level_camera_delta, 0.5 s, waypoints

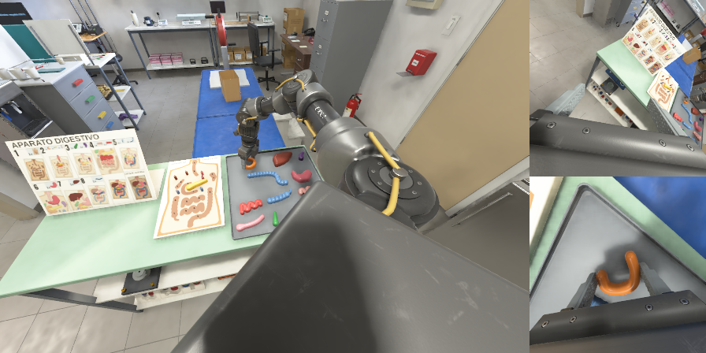R -82 623 647, -9 99 5, 50 0 87, 73. L -526 275 -201, -36 63 69, 71 -29 64, 110. Base. Head -50 49. Camera 1489, 0 75 66, 100 0 0

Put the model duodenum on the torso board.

R472449483499529501490 L500500500 B500500500
